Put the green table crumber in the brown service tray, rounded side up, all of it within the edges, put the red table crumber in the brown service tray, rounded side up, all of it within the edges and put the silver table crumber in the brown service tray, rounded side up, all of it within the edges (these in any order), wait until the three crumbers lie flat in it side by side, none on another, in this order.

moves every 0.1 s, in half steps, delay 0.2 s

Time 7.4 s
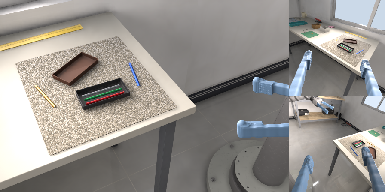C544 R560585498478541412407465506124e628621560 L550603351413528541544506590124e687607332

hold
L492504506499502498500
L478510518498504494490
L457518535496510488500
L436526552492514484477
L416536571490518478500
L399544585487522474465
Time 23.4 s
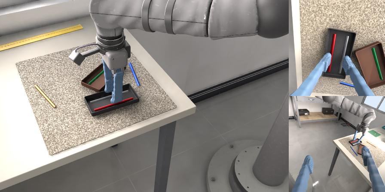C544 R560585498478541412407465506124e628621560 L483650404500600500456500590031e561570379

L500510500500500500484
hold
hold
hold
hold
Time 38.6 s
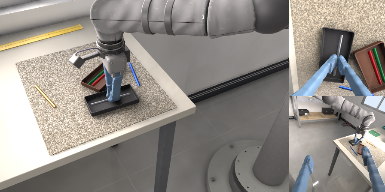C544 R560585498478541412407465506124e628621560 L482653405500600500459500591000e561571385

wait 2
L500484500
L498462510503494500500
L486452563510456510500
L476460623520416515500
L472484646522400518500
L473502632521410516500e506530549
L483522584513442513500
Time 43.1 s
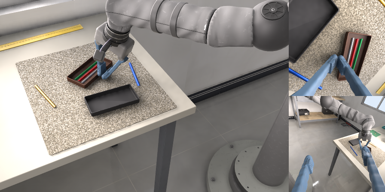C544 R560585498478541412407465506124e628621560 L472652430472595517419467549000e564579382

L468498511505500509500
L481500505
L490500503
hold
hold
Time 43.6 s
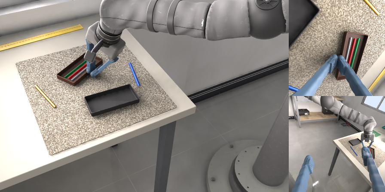C544 R560585498478541412407465506124e628621560 L464652433466592521422460548000e563577390

hold
hold
L500486500
L500468500501500502500
L502448499502500509500
L503436497504500515540
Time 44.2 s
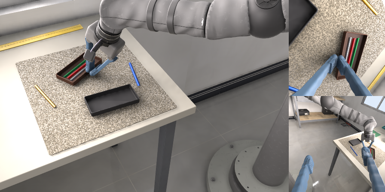C544 R560585498478541412407465506124e628621560 L464652433466592521422460548000e563577391

L512426496506500526540
L522416495508500535540
L538408493511500545540
L552406488513500551540
L558412489514502553540
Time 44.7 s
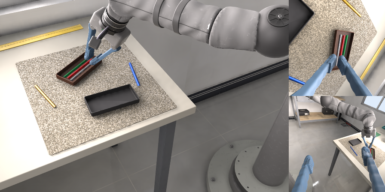C544 R560585498478541412407465506124e628621560 L465638432454586523428449546016e565579373

L558422489513502548500e562524393
L547442495510502538500e531468408
L533462496507502525500e502414426
L522484495e488408450
Le491438474
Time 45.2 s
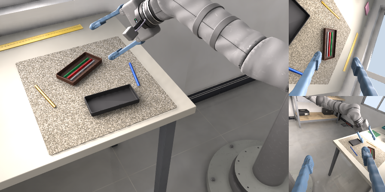C544 R560585498478541411407465506124e628621560 L475621430428563529450424541080e577584348

hold
L500500497500500500500
hold
hold
L500500500
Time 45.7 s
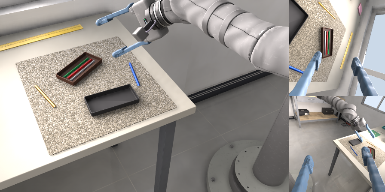C544 R560585498478541412407465506124e628621560 L478619429425559531454421540080e575573342

hold
hold
hold
hold
hold
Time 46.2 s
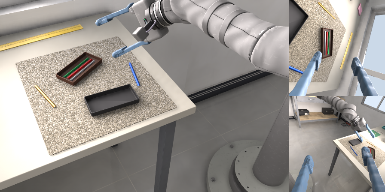C544 R560585498478541412407465506124e628621560 L478619429425559530454421540080e575573342

hold
hold
hold
hold
hold
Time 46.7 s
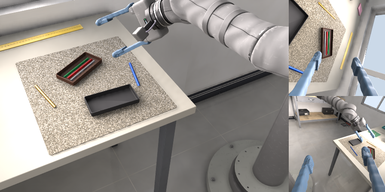C544 R560585498478541412407465506124e628621560 L478619429425559530454421540080e575573342

hold
hold
hold
hold
hold
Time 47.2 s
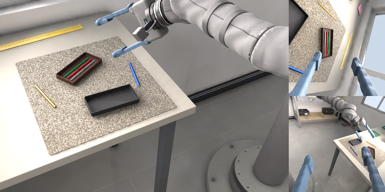C544 R560585498478541412407465506124e628621560 L478619429425559530454421540080e575573342

done
